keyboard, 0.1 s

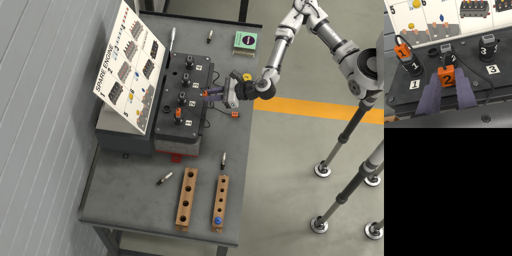R 57 1448 943, -91 40 13, 14 0 99, 21. Base. Camera 1681, 0 87 48, 100 0 0

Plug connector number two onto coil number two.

> a20 r5 w3 j2 x21
